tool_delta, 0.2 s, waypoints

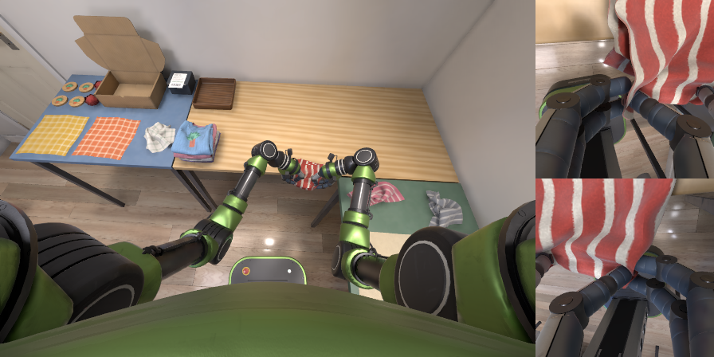R 216 798 377, -27 96 1, 96 27 -6, 0, tips 0 -2 145, 12 16 143, -12 10 148. L 116 799 396, 28 96 0, 95 -27 -18, 0, tips 0 8 144, 12 -3 145, -12 -2 145. Base. Head 0 63. Camera 828, 0 89 45, 100 0 0

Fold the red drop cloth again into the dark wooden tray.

R496500498t500528480i500491497m500470485 L497502498500500500501t500473483i500519489m500520488 B499500500
